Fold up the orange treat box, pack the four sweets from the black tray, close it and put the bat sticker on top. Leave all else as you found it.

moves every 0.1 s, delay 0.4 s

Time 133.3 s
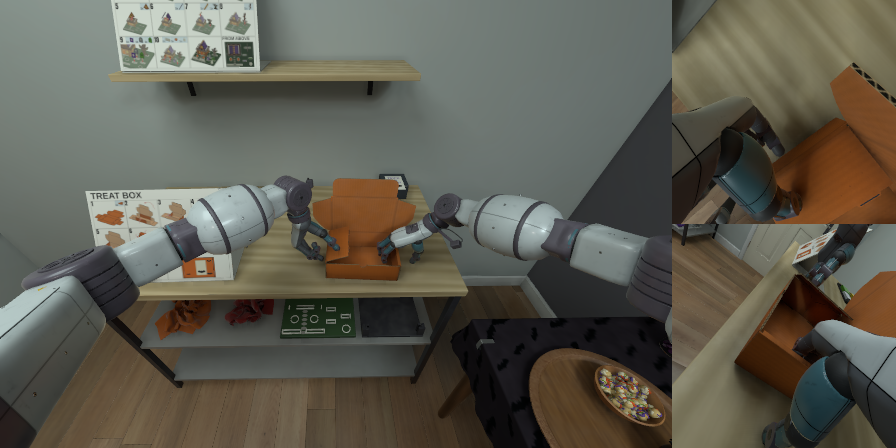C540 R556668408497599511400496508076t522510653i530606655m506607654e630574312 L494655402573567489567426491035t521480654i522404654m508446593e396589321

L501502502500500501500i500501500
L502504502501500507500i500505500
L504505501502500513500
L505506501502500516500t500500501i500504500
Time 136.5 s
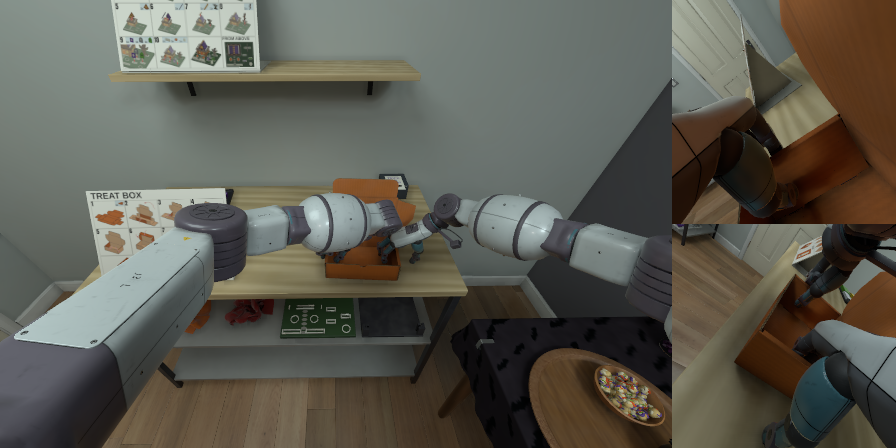C540 R556668409497599511400496508076t522510653i530606654m506607654e630574312 L496661403479598501597521491014t520469653i524424654m509446588e446579338

Lt502494499i501504499
Lt502493499i501505499
Lt502492498i501506499m500500499
Lt501491498
Lt501491498i501508498m500500498
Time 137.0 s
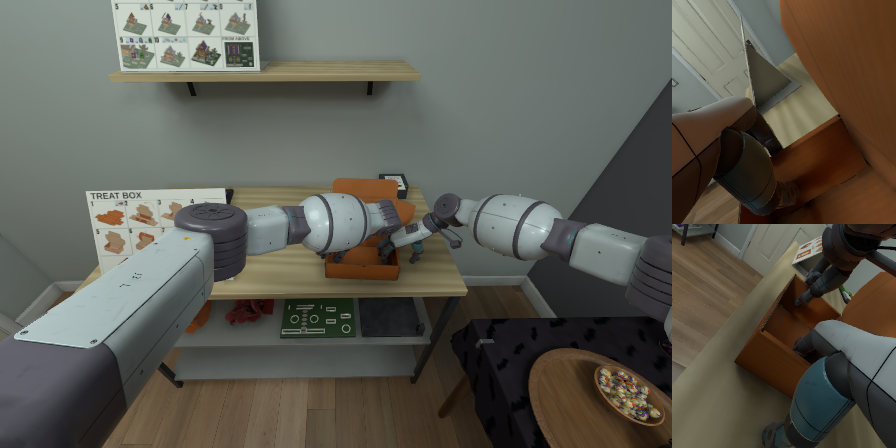C540 R556668409497599511400496508076t522510653i530606655m506607654e630574312 L496661403479598501597521491012t520467653i524424654m509446588e446578338

Lt501491498i501509497
L501504502500500502500t501491498m500500498
L501506501500501506500t501490498i502510497
L502508501500502508500t501489498i502511497e516500501
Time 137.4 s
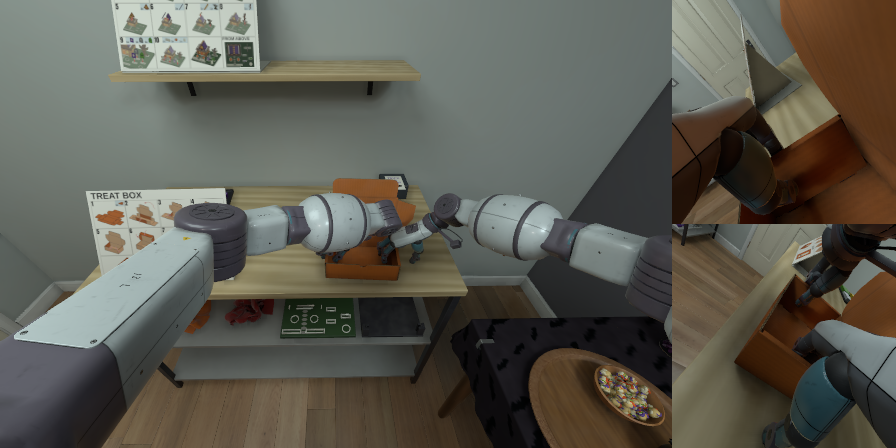C540 R556668409497599511400496508076t522510653i530606655m506607654e630574312 L496661403479598501597521491009t521465653i524426654m509446588e446579338

L502511501500503508500t501488497i502512496m500500499e517498501
L501512501500502506500i502514495e514500500
L499512502500501503500t501488497m500500498
Ri501500500 L498513502t502488497i503517495
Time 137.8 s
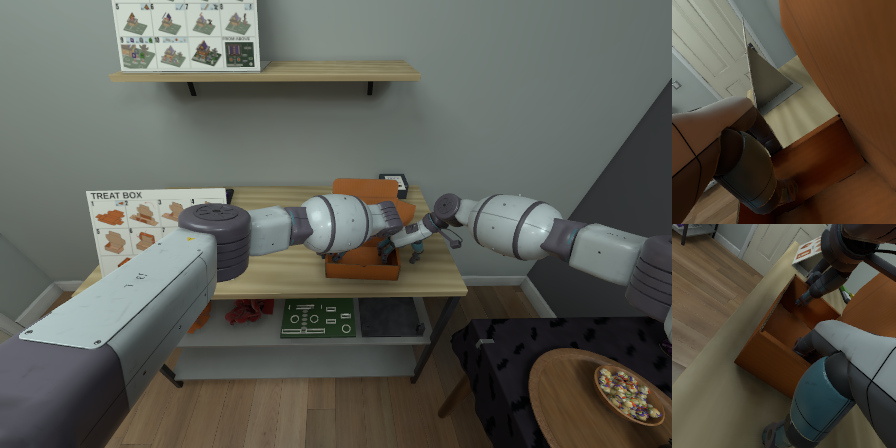C540 R556668409497599511400496508076t522510653i530606655m506607654e630574313 L496662403476597502597524491007t521464652i524427654m509446586e448579338

L497513501
L497513501t502487497i503520494m500500499
L497513502
Ri502500500 Lt502486497i504522493m500499498
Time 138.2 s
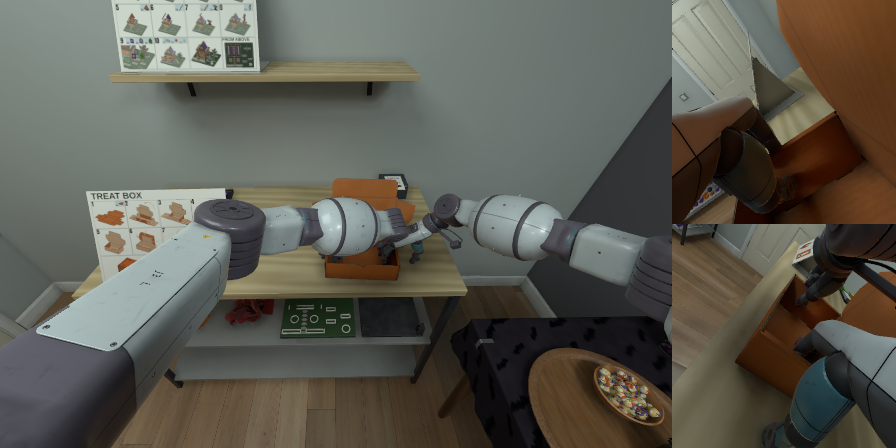C540 R556668409497599511400496508077t522510653i529607655m506607654e630574313 L496662404468595503594532489005t521460651i524423655m509446585e453577339

Lt502486496i504523492
Lt502485496i504524491
Ri502499501
Lt502483495i504526490m500500499
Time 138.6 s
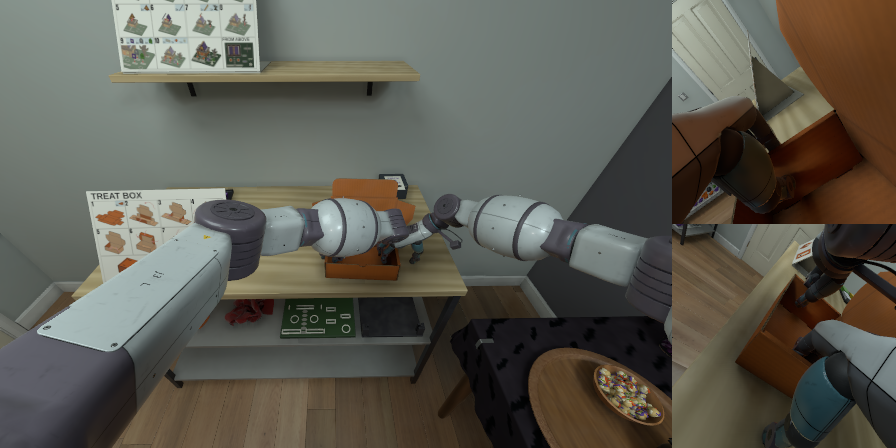C540 R556668409497599511400496508077t522510653i529607654m506607654e630574313 L497662404469595504594532489004t521458651i523422655m509445583e454578339

Ri503499501
Lt503482495i505528490m500500498
Lt503481494i505528489
hold
Ri502499501 L496512502
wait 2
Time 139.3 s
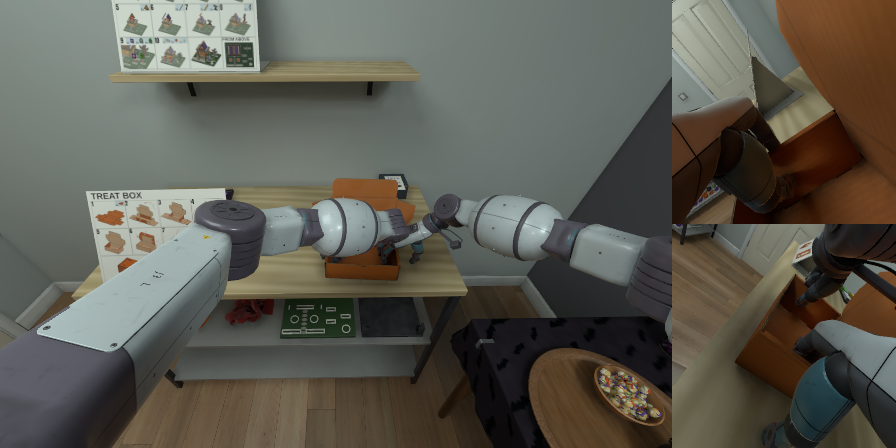C540 R556668409497599511400496508077t522509653i530606654m506607654e630574313 L497662403469595503594531489004t521458651i524422655m509445580e454577339

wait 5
L496511502
Ri502499500 L496510502
L496508501
hold
L496508502
Ri501499500
hold
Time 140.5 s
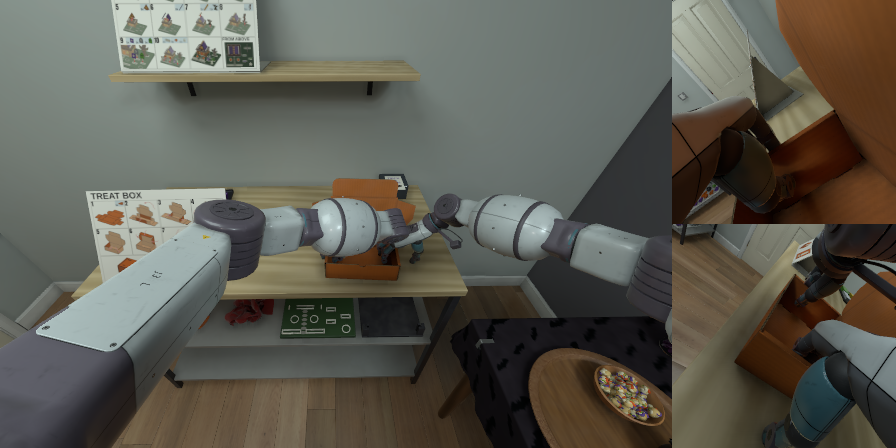C540 R556668409497599511400496508077t522509653i530606655m506607654e630574313 L497662403469595503594531489004t521458651i523422655m509445580e453577339

hold
Ri501498501
Ri500498501
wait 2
L497506501
Ri501498500 L497504501
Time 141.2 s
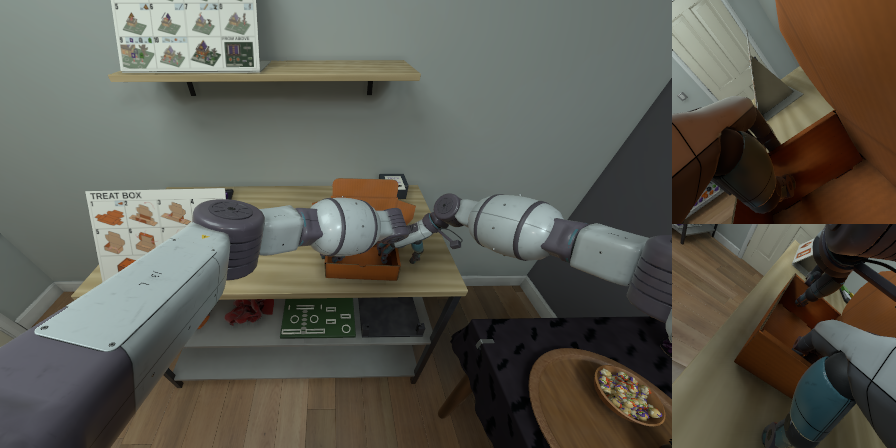C540 R556668409498599511400497508077t522509653i530607655m506607654e630574312 L497662403469595503594531489004t521458651i523423655m509445579e453577339

L497503502e502496501
L497502502e503495501
L497502501
hold
hold
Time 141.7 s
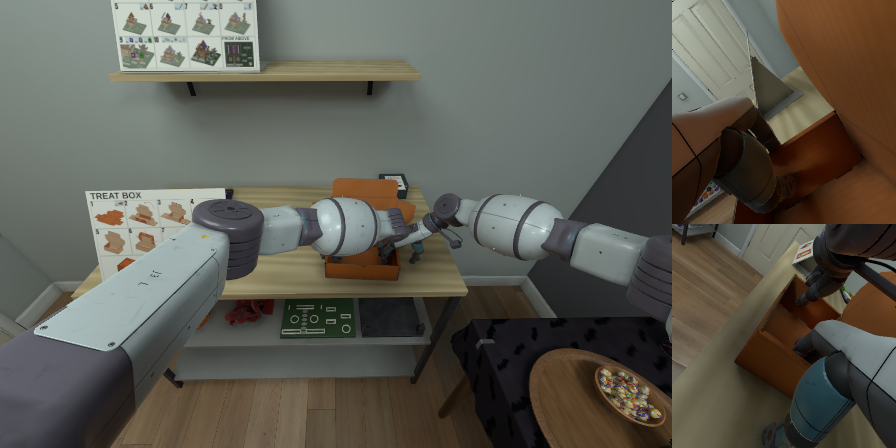C540 R556668408497599511400496508076t522509653i530606655m506607654e630574312 L497662403469595503594531489005t521459651i524423655m509445579e453577338

Ri500498500
hold
Ri500498501
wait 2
Lt501489497i502514496
Lt499500500i500501500
Ri500497500 Lt500501500i500499500
hold
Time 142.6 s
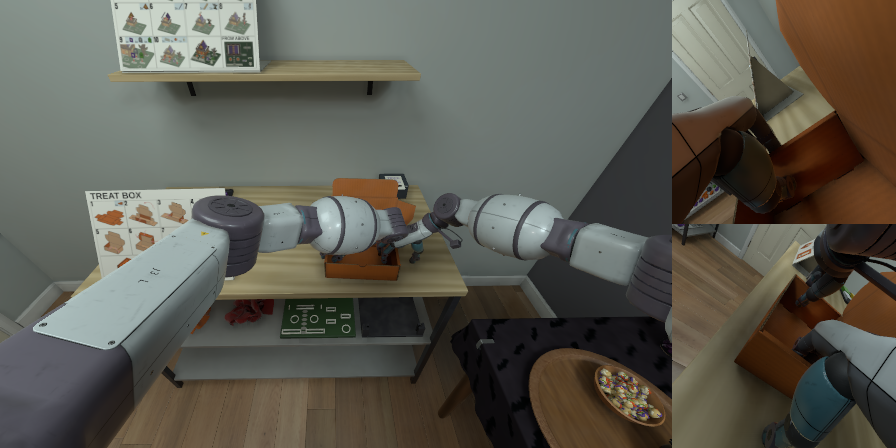C540 R556668408497599511400497508077t522509653i530606655m506607654e630574312 L496662403469595503594531489005t521459651i524424655m509445579e453576339

Lt500500499i500499500
Ri500498500 Li500499500
Lt500502500i500497500
hold
hold
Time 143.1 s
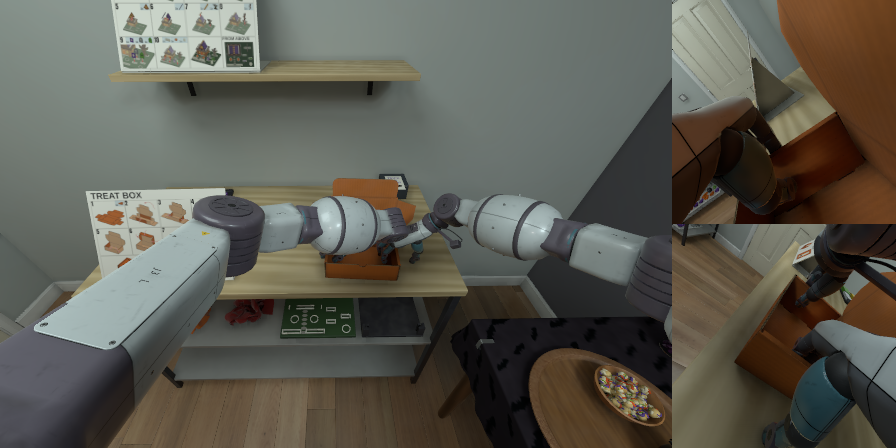C540 R556668409497599511400496508076t522509653i530606655m506607654e630574312 L496662403469595503594532489009t522462652i523422655m509445579e453576339

hold
L499501501
L499499501499500498500
Ri501498501 L499498502499500496500t499500500
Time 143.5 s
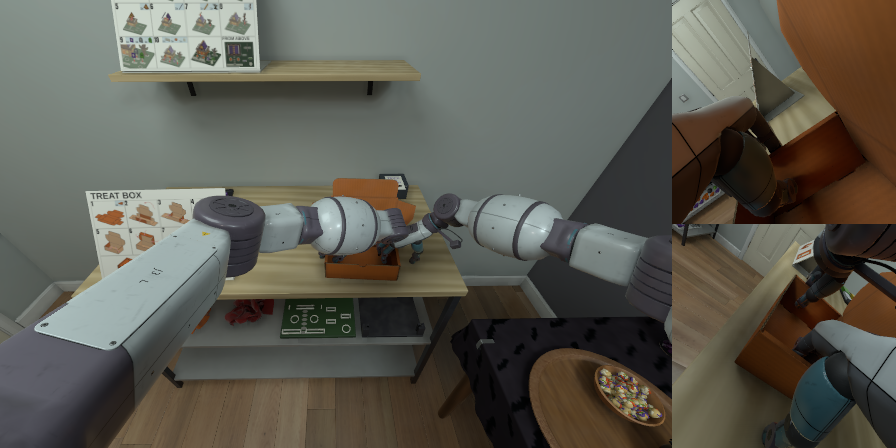C540 R556668408497599511400496508076t522509653i529606654m506607654e630574312 L496662403468595503594532489011t522464651i524420655m509445579e453576339

L499497502499500495500t499499500
Ri501498501 L499497501499500496500t499497500
hold
Lt500496499
L500502501500500500500t500495499
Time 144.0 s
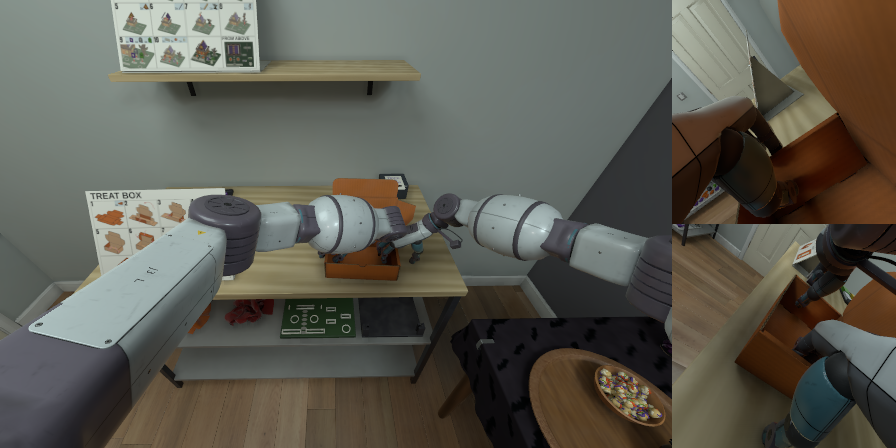C540 R556668408497599511400496508076t522510653i529606654m506607654e630574312 L496661403471596503595529488014t522466652i523419655m509445579e451575339

Ri501499500
L500502501t500502501i500504500m500501514
L500502501500500501500t500503501i500505500
L500503501i500506500
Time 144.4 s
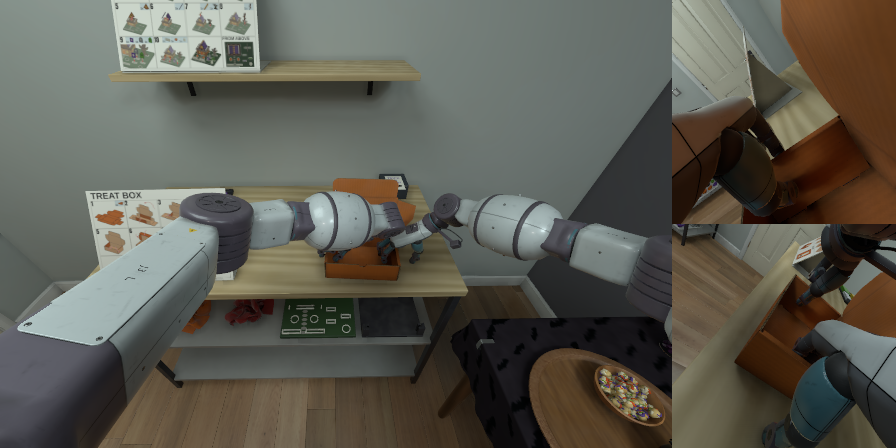C540 R556668408497599511400496508076t522510653i530606655m506607654e630574312 L496660403474597502596526488014t521466652i523419655m509445579e449574339

L500504501500500501500i500506500
Ri501499501 Li501506500
L500502501500500501500t501493499i501506498m500500498
Lt501492499i501506498m500500497
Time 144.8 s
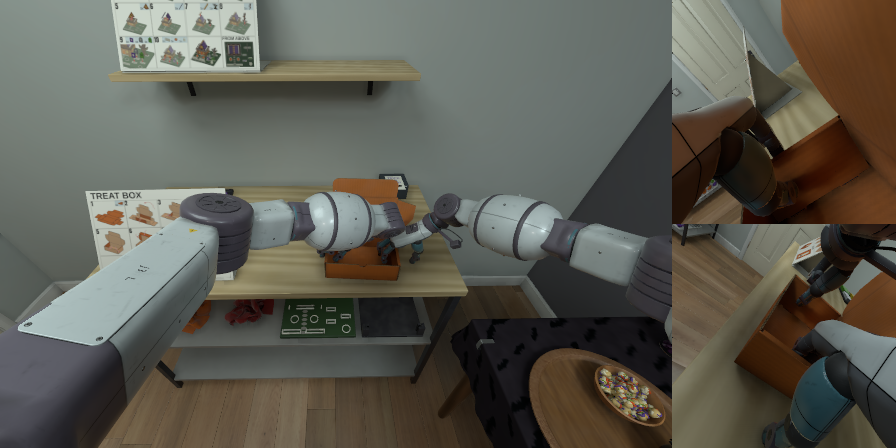C540 R556668408497599511400496508076t522510653i530606654m506607654e630574312 L496660403474597502596526488013t521467653i523422655m509446590e449574339

Lt501489498i501508497m500501496
Lt501490498i502509497m500500496
Lt501491498i502510497
Lt501491498i502511496m500500497
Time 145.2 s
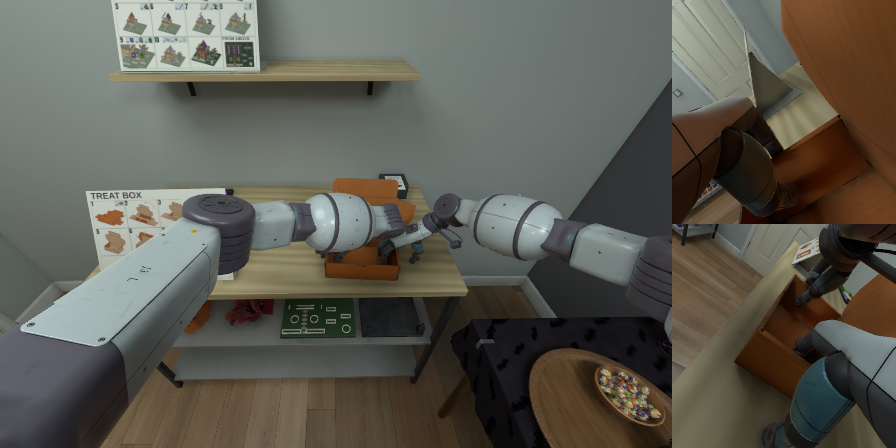C540 R556668409497599511400496508076t522510653i530606655m506607654e630574312 L496660403473596503596527489012t521468653i524426656m509446593e449575339

Lt500490498i501512496
Lt501489498i502513496m500500498
Lt501488497i502514496m500500498
Ri501500500
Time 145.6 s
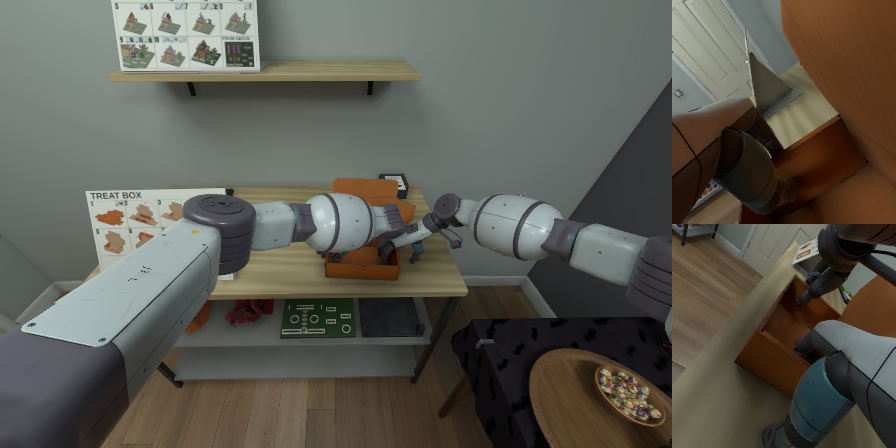C540 R556668408497599511400496508076t522510653i530606655m506607654e630574312 L496661403473596503595527489007t522464653i524427655m509446587e450575339

Lt501487497i503516495m500500498
hold
Lt501485496i503518494
hold
Lt501484495i503519492m500499499
Lt501483495i503520492m500499498
Lt502482495i504521492
Lt502481494
Lt502480494i504522491m500500499
Li503524490m500500499
Lt501479493
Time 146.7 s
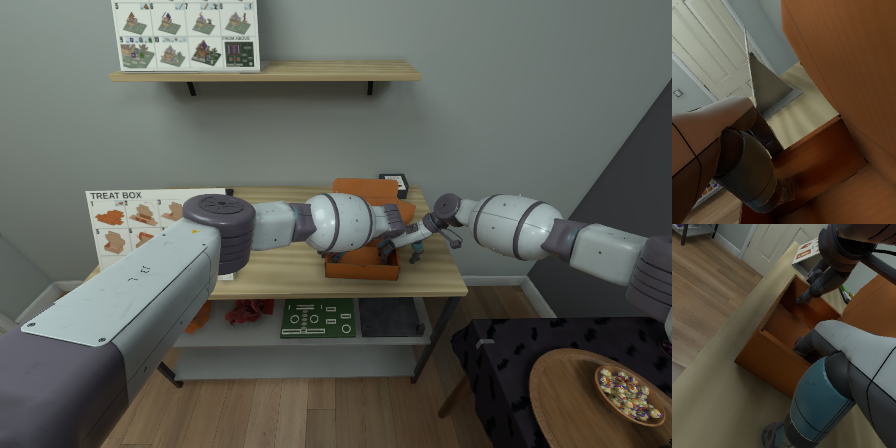C540 R556668408497599511400496508076t522510653i530606654m506607654e630574312 L496661403473596503596527489006t522463653i524427655m509445582e450575339

Lt501478493i503525490m500500499
Li503526489m500500498
Lt502477493i504527489
hold
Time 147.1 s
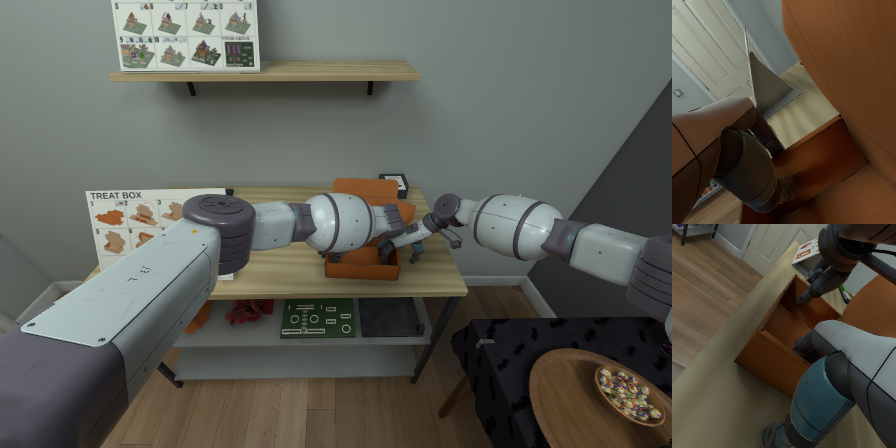C540 R556668409497599511400496508076t522510653i530606654m506607654e630574312 L496661403473596503596527489006t522462652i526428655m509445581e450575339

hold
hold
hold
Lt501484494i502524489m500499499
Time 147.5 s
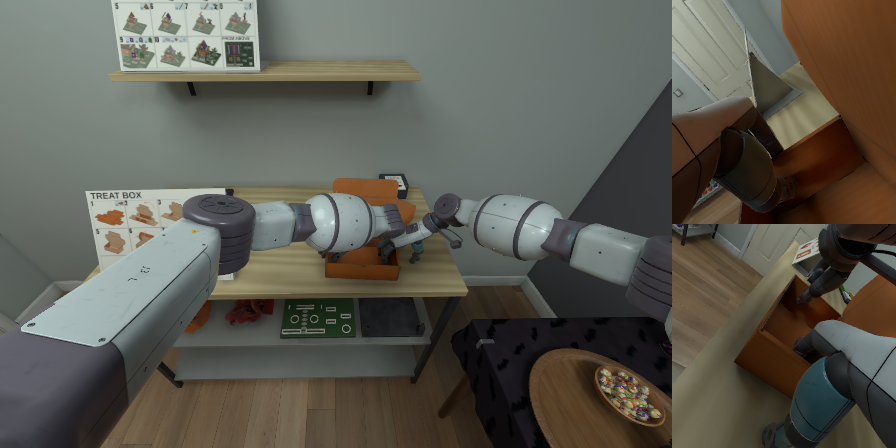C540 R556668409497599511400496508076t522510653i530606654m506607654e630574312 L496661403473596503596527489004t522460652i525429655m509445579e450575339

Ri500501501 L503502501
L504504501500501501500
L504506501500501502500i500524488
Ri501501500 L504508502500501503500
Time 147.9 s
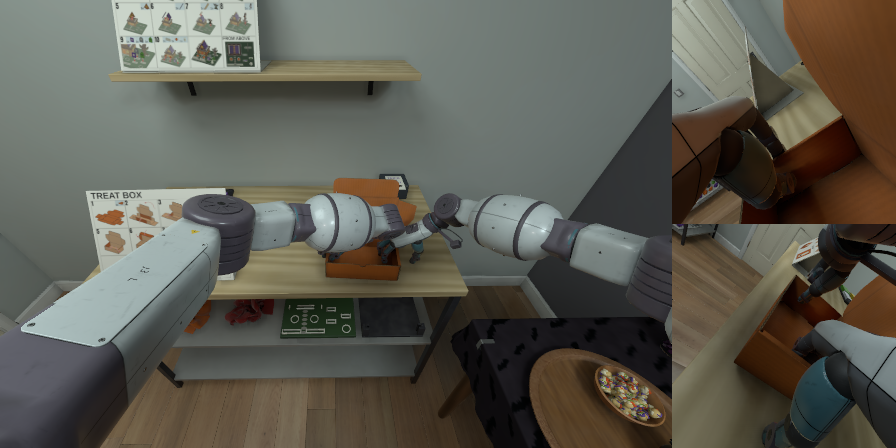C540 R556668409497599511400496508076t522510653i530605654m506607654e631574312 L495661403473596503595528489000t523455651i527431654m509445579e450575339

L504510501
Ri502502500 L504512500499501502500
L503512499499501502500t503486495i504524490
Lt502485494
